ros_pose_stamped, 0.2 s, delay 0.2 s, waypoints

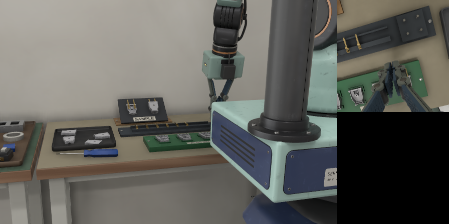R 463 6 911, 21 -1 -98, -2 -100 0, 3. Base. Camera -486 393 1179, 94 -24 -25, -25 -97 1
pose: {position: {x: 0.4631, y: 0.0055, z: 0.9108}, orientation: {x: 0.994, y: -0.010, z: 0.107, w: 0.003}}
gripper: {position: 0.0026}
base: {forward: 0.0000, left: 0.0000, turn_left: 0.000}

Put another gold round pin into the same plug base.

pose: {position: {x: 0.4474, y: -0.0001, z: 0.9058}, orientation: {x: 0.995, y: -0.012, z: 0.103, w: 0.003}}
gripper: {position: 0.0000}
base: {forward: -0.0002, left: -0.0003, turn_left: 0.000}
